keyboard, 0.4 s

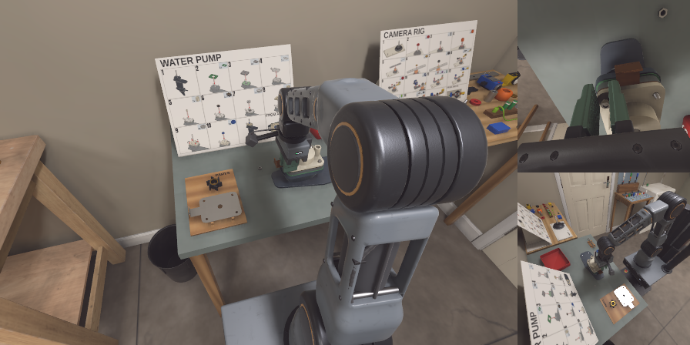R 81 490 463, 0 100 0, -27 0 96, 15. Base. Head -14 49. Camera 590, 0 75 66, 100 0 0

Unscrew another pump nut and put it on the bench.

> w5 e20 x15
